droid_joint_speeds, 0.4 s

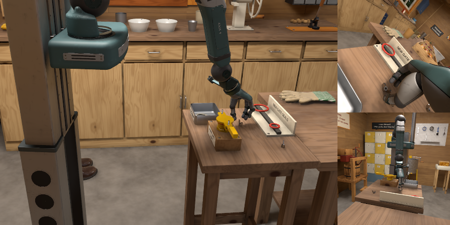R joints -24 73 93 -22 0, 578 243 43, 0 0 -100, 92 40 0, 29, tips 15 25 124, 22 69 125, 4 69 125. Torso joints 857. Base. Camera 309 -1074 667, -1 91 -42, 100 2 3

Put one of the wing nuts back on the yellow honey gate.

[-0.01, 0.19, -0.21, 0.02, -0.01, 0.69, 0.000, 0.000, 0.000, 0.000, 0.000, 0.000, 0.000, 0.000, 0.000, 0.000, 0.000, 0.000, 0.000]
